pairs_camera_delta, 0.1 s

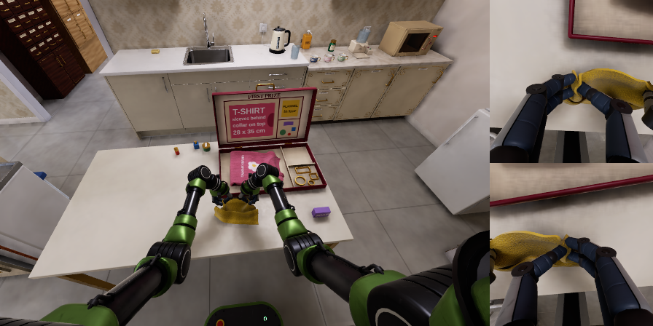R 25 192 974, 0 66 76, 100 -5 4, 0, tips 0 -15 143, 12 -1 145, -12 0 145. L -117 196 970, 0 66 76, 100 -7 6, 0, tips 0 16 143, 12 -2 147, -12 -1 145. Base. Head -6 49. Camera 937, 0 -66 -75

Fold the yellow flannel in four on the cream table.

R: position x=+1 y=-21 z=-22 rotation rx=-0.1 ry=+0.0 rz=-0.1 thumb thumb_x=+0 thumb_y=+24 thumb_z=-13 index index_x=+0 index_y=-18 index_z=-10 middle middle_x=+0 middle_y=-17 middle_z=-10 | L: position x=-1 y=-20 z=-23 rotation rx=-0.1 ry=+0.0 rz=+0.0 thumb thumb_x=+0 thumb_y=-25 thumb_z=-12 index index_x=+0 index_y=+23 index_z=-14 middle middle_x=+0 middle_y=+19 middle_z=-11 | base forward=+0 left=+0 turn_left=+0.0
